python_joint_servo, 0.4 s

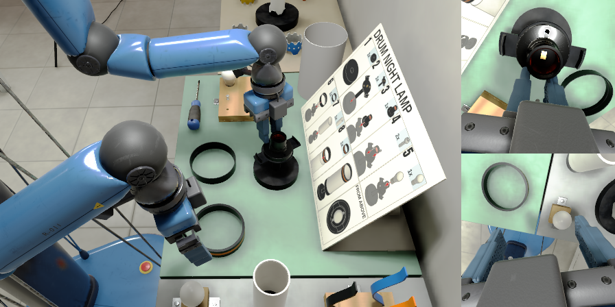R joints -29 -6 119 0 -103 0, 383 -49 1003, 15 9 -98, 48 -87 0, 94. L joints 8 7 88 5 -92 -60, 493 253 909, 7 -8 -99, -80 -60 0, 22. Torso joints 832. Base. Camera 509 -318 1554, -12 61 -78, 99 13 -5
right.servo_j([-0.501, -0.101, 2.079, 0.005, -1.802, -0.003])
right.gripper.move(0.094)
left.servo_j([0.139, 0.127, 1.531, 0.091, -1.603, -1.055])
left.gripper.move(0.022)
torso.move(0.832)
base.move(0.000, 0.000, 0.000)

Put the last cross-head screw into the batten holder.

left.servo_j([0.151, 0.122, 1.625, 0.093, -1.696, -1.050])
